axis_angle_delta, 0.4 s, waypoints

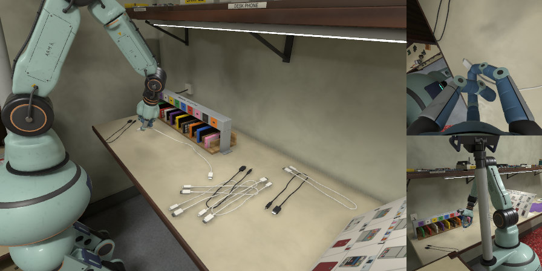R 344 73 99, -12 42 -90, 52 -75 -42, 11, tips 0 29 102, 7 -3 142, -3 -3 140. Base. Camera 2 -806 536, 54 70 -46, 80 -60 1

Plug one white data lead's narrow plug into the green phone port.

position: -0.9 11.0 1.9; rotation: -0.28 -0.94 -0.20 19.3; gripper: 1.7; thumb: 0.0 0.0 0.0; index: -1.5 -0.1 -0.8; middle: 1.5 -0.3 -1.0
base: 0.0 0.0 0.0
